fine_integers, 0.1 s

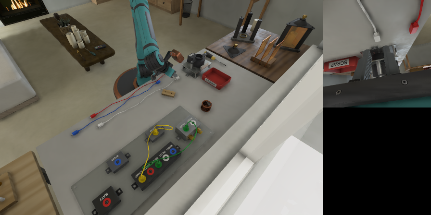R 460 -105 867, 8 67 -74, -99 12 0, 24. Camera 952 -745 1533, -43 45 -78, 74 67 -1
45996,-10533,86694,-16725,18798,6469,2381

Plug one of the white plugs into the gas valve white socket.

46011,-10411,86463,-16652,18695,6525,2381
